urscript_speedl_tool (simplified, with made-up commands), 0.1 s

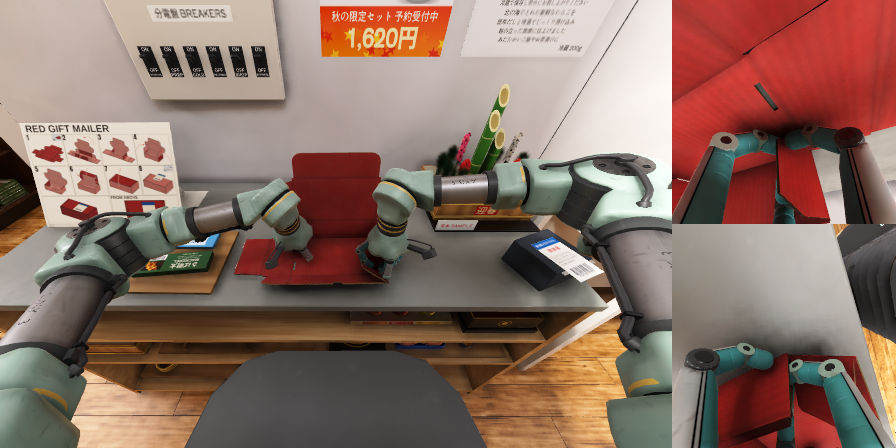R 116 489 364, 0 100 0, -86 0 -52, 23, tips 0 -21 130, -8 0 123, -23 17 133. L -96 495 441, 9 94 34, -99 11 -4, 2, tips 0 10 131, 2 -7 131, -9 -5 132. Base. Head 0 42. Camera 498, 0 67 74, 100 0 0

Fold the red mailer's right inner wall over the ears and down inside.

right: speedl(in_tool([-0.021, 0.001, -0.006, 0.00, 0.00, 0.00]), a=5)
right: rq_move(130)
right: set_thumb([0.000, -0.085, 0.065])
right: set_index([0.197, 0.096, 0.057])
right: set_middle([-0.111, 0.051, 0.034])
left: speedl(in_tool([0.000, 0.000, 0.000, 0.00, 0.00, 0.00]), a=5)
left: rq_move(255)
left: set_thumb([0.000, 0.000, 0.000])
left: set_index([0.000, 0.000, 0.000])
left: set_middle([0.000, 0.000, 0.000])
set_base([0.000, 0.000, 0.00])
set_head([0.00, 0.00])
